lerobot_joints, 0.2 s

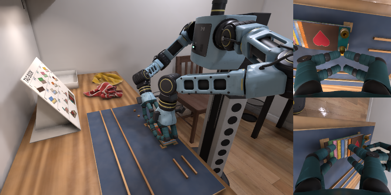R joints 45 -4 -71 69 -104 61 125, 364 218 43, -24 65 -72, -25 67 70, 28, tips 19 -22 131, 19 22 131, -19 22 131, -19 -23 131. L joints -8 80 -17 126 -120 73 157, 355 348 48, 10 4 -99, -43 90 -1, 6, tips 19 11 109, 19 -11 109, -19 -10 109, -19 10 109. Torso joints 724. Base. Camera 454 801 440, -8 -90 -43, -100 8 2
{"right_j1.pos": 44.7, "right_j2.pos": -3.6, "right_j3.pos": -71.1, "right_j4.pos": 68.7, "right_j5.pos": -104.4, "right_j6.pos": 60.6, "right_j7.pos": 124.5, "right_grip.pos": 25, "right_thumb_x.pos": 18.6, "right_thumb_y.pos": -22.4, "right_thumb_z.pos": 131.1, "right_index_x.pos": 18.6, "right_index_y.pos": 22.0, "right_index_z.pos": 131.2, "right_middle_x.pos": -18.6, "right_middle_y.pos": 22.0, "right_middle_z.pos": 131.2, "right_ring_x.pos": -18.6, "right_ring_y.pos": -22.6, "right_ring_z.pos": 130.9, "left_j1.pos": -8.2, "left_j2.pos": 80.0, "left_j3.pos": -17.2, "left_j4.pos": 125.9, "left_j5.pos": -119.7, "left_j6.pos": 72.9, "left_j7.pos": 156.9, "left_grip.pos": 5, "left_thumb_x.pos": 18.6, "left_thumb_y.pos": 10.8, "left_thumb_z.pos": 108.8, "left_index_x.pos": 18.6, "left_index_y.pos": -10.9, "left_index_z.pos": 109.3, "left_middle_x.pos": -18.6, "left_middle_y.pos": -10.2, "left_middle_z.pos": 109.1, "left_ring_x.pos": -18.6, "left_ring_y.pos": 10.4, "left_ring_z.pos": 108.6, "t1.pos": 723.7, "forward.pos": 0.0, "left.pos": 0.0, "turn_left.pos": 0.0}

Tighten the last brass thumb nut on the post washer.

{"right_j1.pos": 44.4, "right_j2.pos": -3.9, "right_j3.pos": -71.0, "right_j4.pos": 68.0, "right_j5.pos": -104.2, "right_j6.pos": 60.3, "right_j7.pos": 124.0, "right_grip.pos": 28, "right_thumb_x.pos": 18.3, "right_thumb_y.pos": -25.5, "right_thumb_z.pos": 131.4, "right_index_x.pos": 18.6, "right_index_y.pos": 21.8, "right_index_z.pos": 131.1, "right_middle_x.pos": -18.6, "right_middle_y.pos": 21.8, "right_middle_z.pos": 131.1, "right_ring_x.pos": -18.6, "right_ring_y.pos": -25.2, "right_ring_z.pos": 131.4, "left_j1.pos": -7.6, "left_j2.pos": 80.0, "left_j3.pos": -18.0, "left_j4.pos": 125.9, "left_j5.pos": -120.0, "left_j6.pos": 72.2, "left_j7.pos": 151.1, "left_grip.pos": 5, "left_thumb_x.pos": 18.6, "left_thumb_y.pos": 12.2, "left_thumb_z.pos": 108.8, "left_index_x.pos": 18.6, "left_index_y.pos": -10.4, "left_index_z.pos": 109.3, "left_middle_x.pos": -18.6, "left_middle_y.pos": -5.3, "left_middle_z.pos": 109.1, "left_ring_x.pos": -18.6, "left_ring_y.pos": 6.1, "left_ring_z.pos": 108.7, "t1.pos": 723.4, "forward.pos": 0.0, "left.pos": -0.1, "turn_left.pos": 0.0}
